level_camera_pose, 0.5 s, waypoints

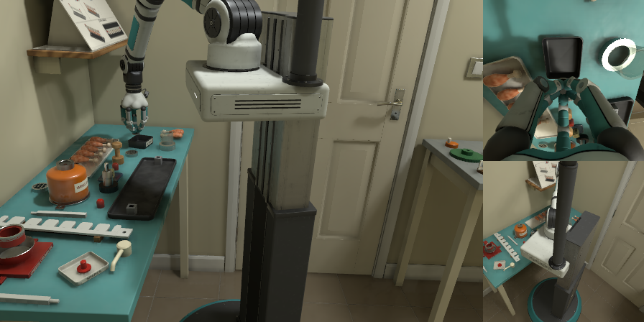R -396 507 1455, 0 100 0, 37 0 -93, 7, tips 0 -11 146, 10 -3 147, 7 9 146, -8 10 146, -12 -4 146. Base. Camera 591, 2 40 92, 100 -5 0
R401627614500600500537500407007t500500500i500500500m500500500r500500500l500500500 B500500500

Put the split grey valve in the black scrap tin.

R400627616500600500537500407000t500512493i483506488m490487490r510486489l517507488
